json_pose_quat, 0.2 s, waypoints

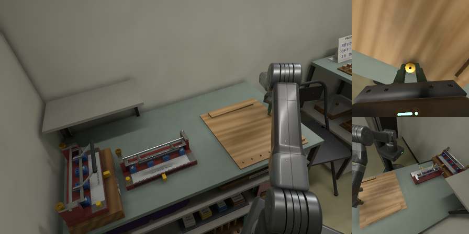R 247 -683 25, 0 1 -100, 99 -11 0, 25. Base. Camera 107 386 851, 47 -62 -63, -84 -54 -10
{"arm": {"position": [0.247, -0.683, 0.025], "rotation": [0.002, -0.745, -0.667, -0.003], "gripper": 0.025}, "base": [0.000, 0.000, 0.000]}

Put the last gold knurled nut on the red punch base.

{"arm": {"position": [0.254, -0.673, 0.047], "rotation": [0.002, -0.737, -0.676, 0.001], "gripper": 0.000}}
